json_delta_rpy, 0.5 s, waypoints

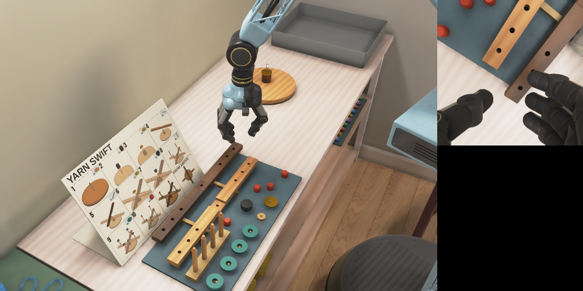R 576 334 128, 0 0 -100, 67 74 -1, 40, tips 0 -34 176, 30 29 178, 0 29 178, -30 29 178. Base. Camera -171 1125 1006, 55 -52 -65, -69 -73 -1

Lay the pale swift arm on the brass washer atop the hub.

{"arm": {"position": {"x": -86.0, "y": 141.7, "z": -26.7}, "rotation": {"roll": 0.1, "pitch": -0.2, "yaw": -31.1}, "thumb": {"thumb_x": 0.0, "thumb_y": 1.3, "thumb_z": 0.1}, "index": {"index_x": 0.0, "index_y": 1.6, "index_z": 0.0}, "middle": {"middle_x": 0.0, "middle_y": 1.6, "middle_z": 0.0}, "ring": {"ring_x": 0.0, "ring_y": 1.6, "ring_z": 0.0}}}
